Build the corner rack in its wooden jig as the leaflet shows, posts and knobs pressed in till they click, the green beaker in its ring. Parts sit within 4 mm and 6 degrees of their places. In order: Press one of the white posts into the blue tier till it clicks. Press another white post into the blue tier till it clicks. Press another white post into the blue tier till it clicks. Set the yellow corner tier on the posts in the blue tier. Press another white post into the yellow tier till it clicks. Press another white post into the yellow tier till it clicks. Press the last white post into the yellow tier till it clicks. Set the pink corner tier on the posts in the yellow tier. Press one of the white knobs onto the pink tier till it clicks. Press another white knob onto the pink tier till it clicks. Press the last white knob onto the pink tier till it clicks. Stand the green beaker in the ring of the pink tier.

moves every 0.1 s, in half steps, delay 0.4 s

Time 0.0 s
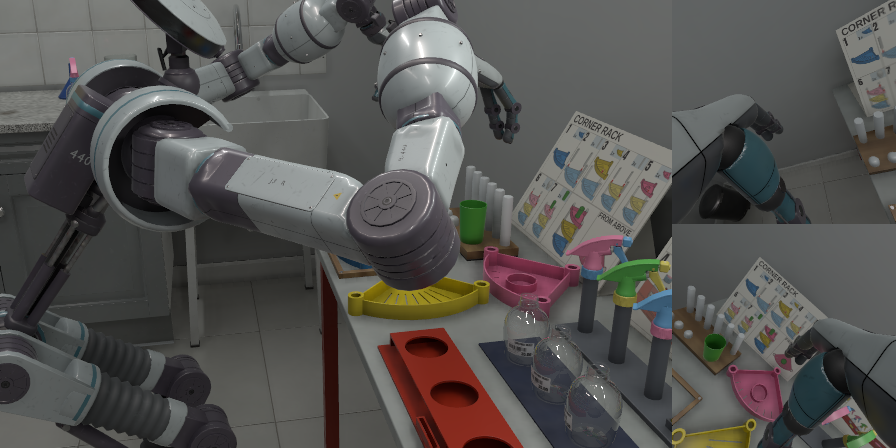C521 R560580566500600500590500543119t521486652i530630654m506630655e521582456 L541584698499600500410500457119t522514652i530370654m506370654e431580744

hold
B498499497
B494498489
B489496476
B483494464
B477491453
B471490443
B467489434
B464488428
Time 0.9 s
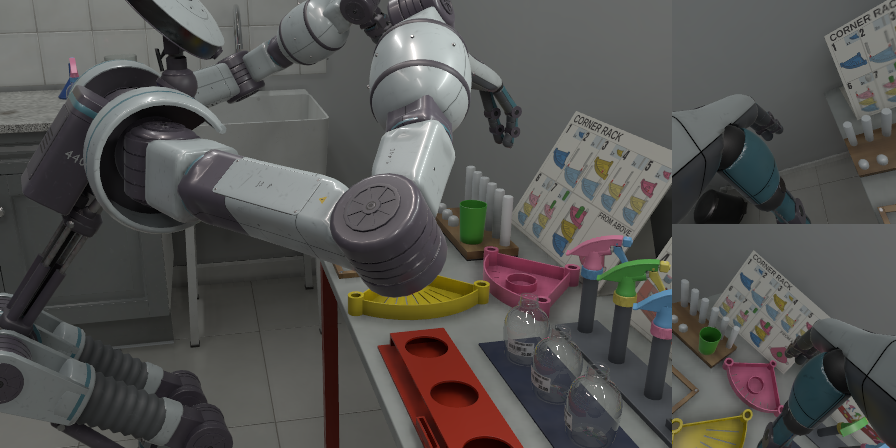C521 R558580557499600499592501539119t521486652i530630654m506630655e516582450 L545584689499600500408499461119t522514652i530370654m506370654e435580741

B462488423
B460487419
B458487417
B458487417
B460488419
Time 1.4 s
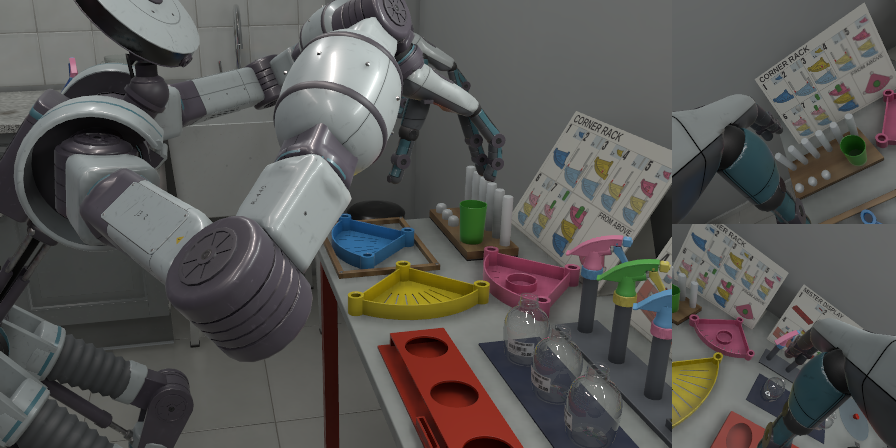C521 R534580502499600500599500515119t521486652i530630654m506630655e464582408 L554584634499600500401499486119t522514652i530370654m506370654e462580710

B462488423
B465488430
B469489437
B474491446
B478493456
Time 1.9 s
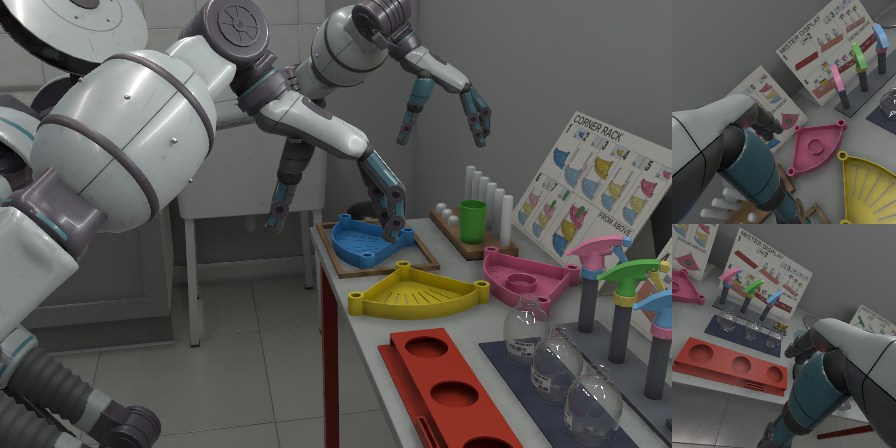C521 R490580449500600501599500485119t521486652i530630654m506630655e396582379 L547583569500600501401499515119t522514652i530370654m506370654e481580669

B484494467
B490496479
B496498491
hold
hold
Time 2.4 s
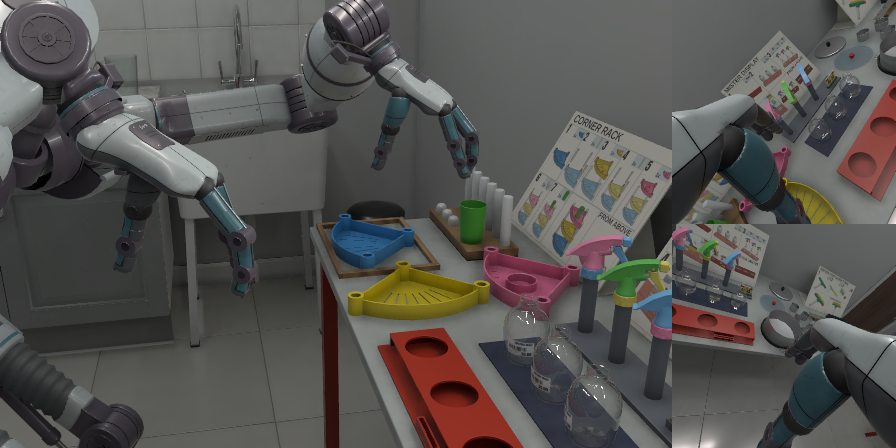C521 R457580425500600501595500469119t521486652i530630654m506630655e356582372 L534583534500600501405500531119t522514652i530370654m506370654e486580644

hold
hold
hold
hold
hold
